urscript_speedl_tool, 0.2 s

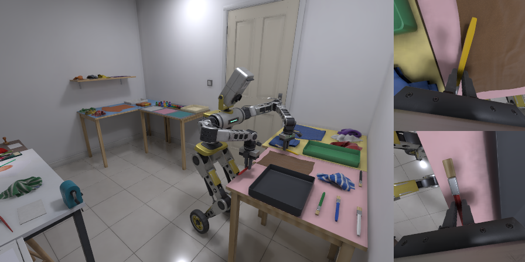R 305 616 1039, 0 100 0, 73 0 -68, 13. L 652 622 1304, 0 100 0, -89 0 -46, 13. Base. Camera 1429, -1 34 94, 100 2 0

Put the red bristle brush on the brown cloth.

speedl(in_tool([0.024, 0.007, -0.021, 0.00, 0.00, -0.02]), a=5) # right
rq_move(234) # right
speedl(in_tool([0.020, 0.069, 0.001, 0.00, 0.00, 0.70]), a=5) # left
rq_move(233) # left
set_base([0.000, 0.000, 0.00])
